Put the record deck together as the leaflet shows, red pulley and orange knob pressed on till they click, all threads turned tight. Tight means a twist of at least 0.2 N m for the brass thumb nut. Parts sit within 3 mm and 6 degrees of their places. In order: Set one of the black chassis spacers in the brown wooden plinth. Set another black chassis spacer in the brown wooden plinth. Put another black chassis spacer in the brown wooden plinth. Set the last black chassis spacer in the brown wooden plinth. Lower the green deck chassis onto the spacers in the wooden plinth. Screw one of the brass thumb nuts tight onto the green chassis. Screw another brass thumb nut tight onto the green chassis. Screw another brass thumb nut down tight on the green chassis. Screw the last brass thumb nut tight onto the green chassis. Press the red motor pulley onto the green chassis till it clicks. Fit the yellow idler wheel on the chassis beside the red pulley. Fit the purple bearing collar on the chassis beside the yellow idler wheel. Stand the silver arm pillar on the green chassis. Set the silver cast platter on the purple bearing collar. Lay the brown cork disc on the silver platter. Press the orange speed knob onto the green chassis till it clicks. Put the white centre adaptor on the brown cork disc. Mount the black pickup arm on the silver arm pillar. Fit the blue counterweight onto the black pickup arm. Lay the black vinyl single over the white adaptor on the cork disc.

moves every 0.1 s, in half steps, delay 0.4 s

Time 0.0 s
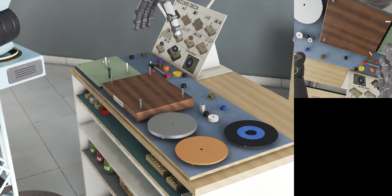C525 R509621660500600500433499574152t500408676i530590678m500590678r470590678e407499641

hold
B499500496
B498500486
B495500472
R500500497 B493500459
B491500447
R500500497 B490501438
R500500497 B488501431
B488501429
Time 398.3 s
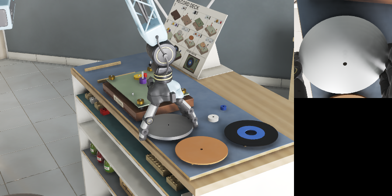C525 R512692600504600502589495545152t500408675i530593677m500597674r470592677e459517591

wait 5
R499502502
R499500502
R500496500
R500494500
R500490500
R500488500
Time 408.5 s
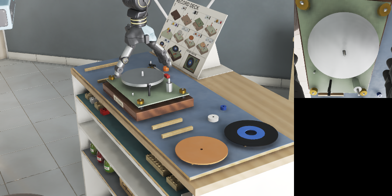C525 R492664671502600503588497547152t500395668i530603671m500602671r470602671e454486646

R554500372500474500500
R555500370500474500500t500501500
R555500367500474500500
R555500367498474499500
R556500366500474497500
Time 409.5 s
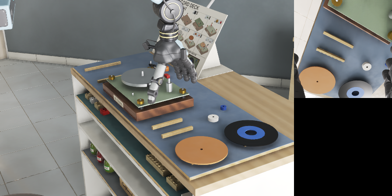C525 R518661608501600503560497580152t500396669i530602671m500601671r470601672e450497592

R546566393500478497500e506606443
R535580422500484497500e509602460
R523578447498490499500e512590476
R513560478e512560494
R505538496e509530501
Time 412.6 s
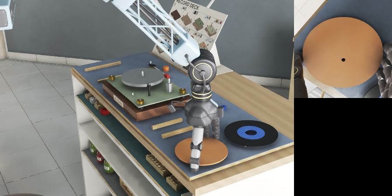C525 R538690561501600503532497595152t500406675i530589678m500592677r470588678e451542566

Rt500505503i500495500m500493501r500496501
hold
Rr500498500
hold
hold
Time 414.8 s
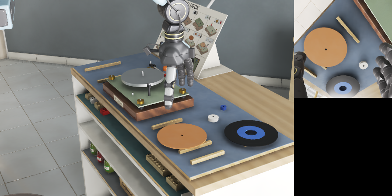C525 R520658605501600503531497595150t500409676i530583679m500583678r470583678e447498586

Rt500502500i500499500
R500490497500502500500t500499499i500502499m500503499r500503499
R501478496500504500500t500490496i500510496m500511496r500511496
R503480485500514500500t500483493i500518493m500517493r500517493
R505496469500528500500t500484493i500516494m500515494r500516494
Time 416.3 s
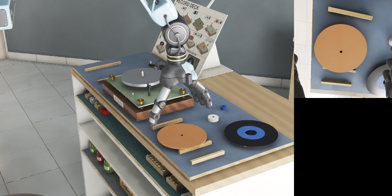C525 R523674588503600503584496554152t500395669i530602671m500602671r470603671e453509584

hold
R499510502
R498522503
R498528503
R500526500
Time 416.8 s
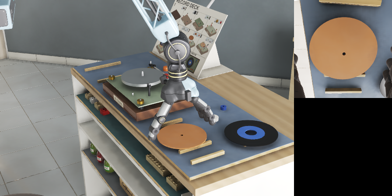C525 R523684585504600502589496545152t500395669i530602671m500602671r470603671e456517584

R500520500
R500518500t500504502i500497501m500498501r500498501
R500512500t500507505i500494504m500495504r500494504
R497506498t500510506i500491505m500492505r500491505
R494500498t500512506i500489506m500490506r500489506
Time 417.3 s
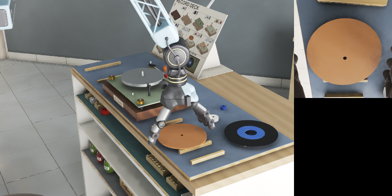C525 R523689585504600502589496545152t500395669i530602671m500602671r470603671e458521585

R494500498t500512504i500489504m500489504r500489504
R494500498t500508502i500490502m500489503r500490503
Rt500498499i500503499m500499500r500503499
Rt500499500m500500501
Ri500505499r500505499
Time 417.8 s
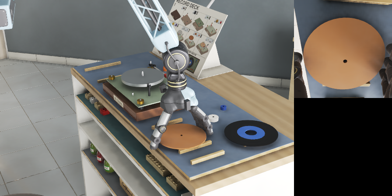C525 R522691585504600502589496545152t500404674i530594676m500595675r470594676e458523584

Rt500508503i500494502m500492502r500495502
Rm500492502
hold
Rt500505503
R500498500
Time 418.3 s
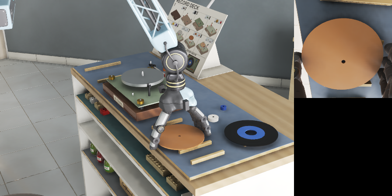C525 R522691585504600502589495545152t500405674i530593677m500593677r470593676e458523584

Ri500499500
hold
hold
R500498500
R500496500
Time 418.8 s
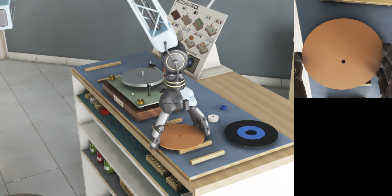C525 R522691584504600502589496545152t500406675i530587678m500592676r470588678e458522584

R500494500
R498494499
R500492500
R500490500
R500490500
R499490502
R499490502
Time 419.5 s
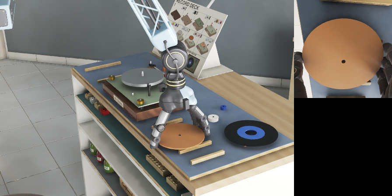C525 R522690584504600502589495545152t500407675i530587678m500592676r470588678e458522584

R500492500
hold
R500498500
hold
hold
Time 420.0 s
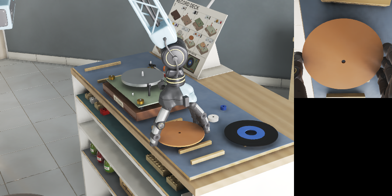C525 R522688584504600502589495545152t500407675i530587678m500592676r470588678e457520584

R500488500
R499474502
R497448505e480460493
R494428513e472442498
R490410527e470422515
R481408551e472416532
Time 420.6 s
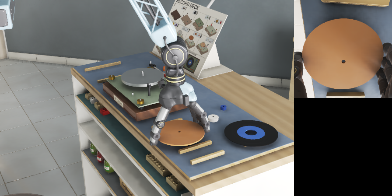C525 R522687584504600502589496545152t500407675i530587678m500592676r470588678e456519584

R476420576e480420549
R469442593e489432561
R463470608e499450570
R461488614e508464575
R458498618e514472581
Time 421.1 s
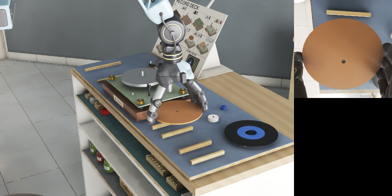C525 R520668590505600502589495545152t500407675i530587678m500592676r470588678e450502587

R460500616e513474585
R460502616e511480589
R461500617502500501500e509480592
R461498617e506482592
R460500616e503484596
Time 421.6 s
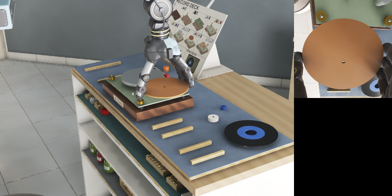C525 R510660618504600502589495545152t500407675i530587678m500592676r470588678e450489606

R461500614e499488595
R462500613e497490594
R466502601t500505501i500498501e496494585
R470506584e498500572
R480520559e505512555
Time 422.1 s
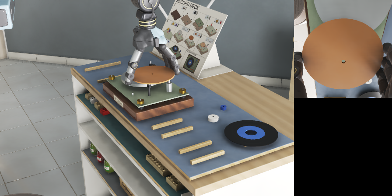C525 R500660648504600503589495545152t500407675i530587678m500592676r470588678e452484631

R488532538e514524542
R493534520e516526526
R500524507e512520511
R500512500e506510502
Re503504500
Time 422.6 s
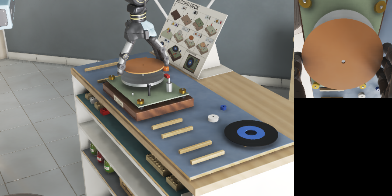C525 R491662672504600502589496545152t500407674i530587678m500592676r470588678e452483652

hold
hold
hold
hold
hold
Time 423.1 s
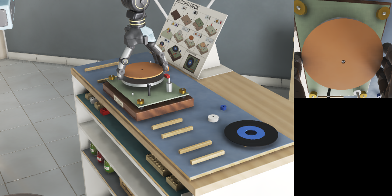C525 R491667675504600502589496545152t500407674i530587678m500592676r470588678e455487656

R500500497
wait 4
R500502500
hold
R500504500
R500504500
R500506500
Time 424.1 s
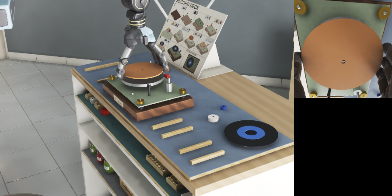C525 R491667674504600502589496545152t500407674i530587678m500592676r470588678e455487655

R500508500
R500508500
R500508500
R500508500
R500508500
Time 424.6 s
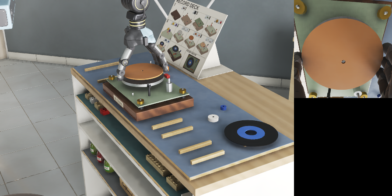C525 R491668674504600502589496545152t500407674i530587678m500592676r470588678e455488656

R500508500
R500508500
R500508500
R500498500
hold
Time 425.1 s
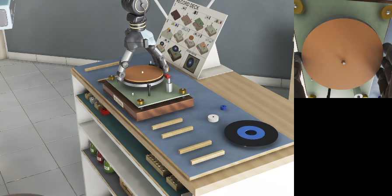C525 R491671674503600502589496545152t500407674i530587678m500592676r470588678e456490656

hold
hold
hold
hold
Rt500504502i500499500m500495501
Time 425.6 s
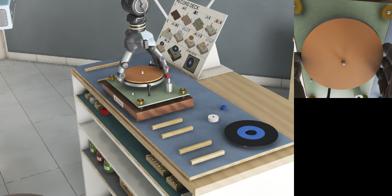C525 R491671674504600503589495545152t500407674i530587678m500591676r470588678e457490657

Rt500501501m500498501r500499500
Rt500499500i500501500m500501500r500501500
hold
Ri500501500m500501500r500502500
Rt500499500i500501500
Rt500497499i500503499m500503499r500503499
Rt500495498i500507498m500505498r500506497
Rt500495497i500508496m500506497r500508496
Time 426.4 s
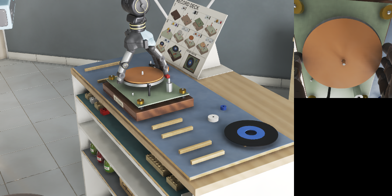C525 R491671674504600503589496545152t500405674i530588678m500593676r470588678e457491657

Rt500497498i500506497m500503498
Rr500503498
hold
hold
hold
hold
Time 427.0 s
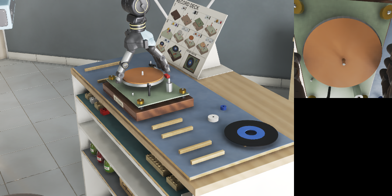C525 R491671674504600502589496545152t500400672i530596675m500599673r470597675e457491657

Rm500500501
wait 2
R500496500m500499500
R500486500
R500474500
R498452499
R498434499
R500440497
R500460500
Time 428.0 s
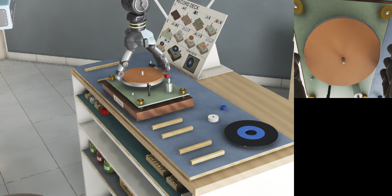C525 R491669674504600502589496545152t500399671i530597674m500598674r470598674e456490656

R502482501
hold
hold
R498500499
hold
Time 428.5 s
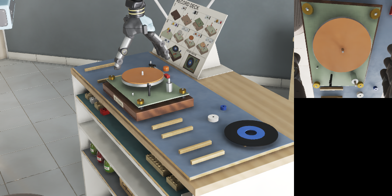C525 R491656674504600503589495546152t500399671i530597674m500598674r470598674e449480652

hold
Rt500501501i500502499r500502499
Rt500503502i500509495m500498501r500509496
Rt500505503i500518490m500495503r500513493
Rt500507504i500522486m500493504r500518489
Ri500515490r500519487
Rt500504502i500510493
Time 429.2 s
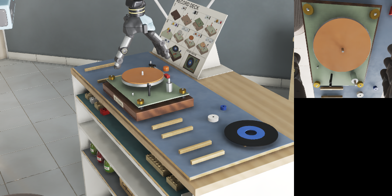C525 R491656674504600503589496545152t500399671i530598674m500598674r470598674e449479652

Ri500505496
hold
Ri500501499
R500498500t500504500i500502498m500496500
R500494500t500507500m500492500
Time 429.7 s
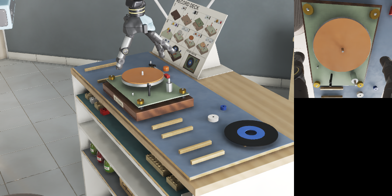C525 R491656674504600503589496545152t500407675i530624658m500591678r470624657e449479652

R500488500t500509500m500490500
R500480503498498499500t500510500m500490500
R503474507498496499500t500510500m500490500
R505474513498492499500t500508500m500490500
R508482520498486499500t500507500m500490500
R511488530498482499500t500506499m500489500
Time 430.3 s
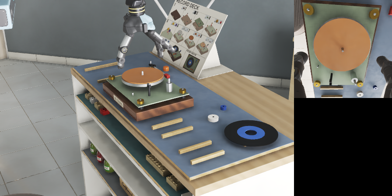C525 R491655674504600502589496545145t500414676i530622659m500582678r470624658e448478652

R514494539500478497500t500507499m500489500
R516498546498472496500t500507500m500489500
R519500550499468494500t500508500m500489500
R521500557499464494500t500509500m500489500
R523502561499462494500t500509500m500489497
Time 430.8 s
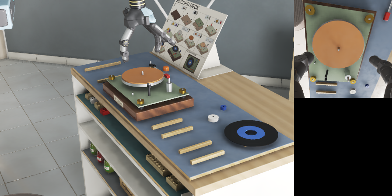C525 R492650677505600501585495552119t500426677i530622659m500568678r470624658e445475653

R524508563497460493500t500509500m500489492
R523514565500460493500t500509500m500489487
R524520566500458493500t500509500m500490486
R525526565500458493500t500509499m500490490
R525534565500460493500t500510494m500496495
